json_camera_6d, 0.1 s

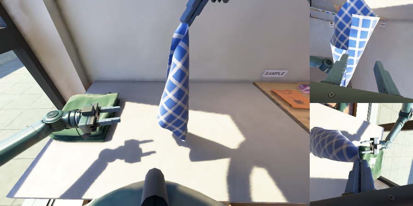R 76 -197 275, -53 77 35, -73 -20 -65, 2. L -147 44 463, 98 -10 19, -20 -65 73, 50. Base. Head 0 41. Camera 1339, 0 -75 -66
{"right": {"position": [0.076, -0.197, 0.275], "rotation": [0.429, 0.604, -0.671, -0.730, -0.205, -0.651], "gripper": 0.002}, "left": {"position": [-0.147, 0.044, 0.463], "rotation": [-0.051, 0.750, 0.660, -0.202, -0.655, 0.728], "gripper": 0.050}, "base": [0.000, 0.000, 0.000], "head": [-0.001, 0.722]}

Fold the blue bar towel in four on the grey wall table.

{"right": {"position": [0.076, -0.196, 0.274], "rotation": [0.475, 0.583, -0.659, -0.722, -0.170, -0.671], "gripper": 0.000}, "left": {"position": [-0.141, 0.044, 0.463], "rotation": [-0.008, 0.751, 0.661, -0.202, -0.648, 0.734], "gripper": 0.050}, "base": [0.000, 0.000, 0.000], "head": [-0.001, 0.723]}
